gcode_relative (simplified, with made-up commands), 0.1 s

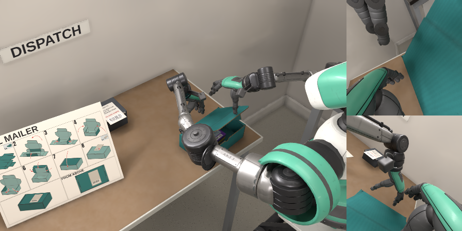R 476 -48 211, 17 7 -98, 98 6 17, 96, tips 15 -11 123, 21 106 124, 4 107 126, -12 107 122, -28 104 102. L 580 3 89, -9 15 -98, -16 97 16, 96, tips 15 12 123, 21 -106 124, 4 -107 126, -12 -107 122, -28 -103 103. Base. Camera -189 781 1137, 54 -48 -69, -65 -76 1

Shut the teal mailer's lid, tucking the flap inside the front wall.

T2 G91 G1 X-4.1 Y0.9 Z-3.4
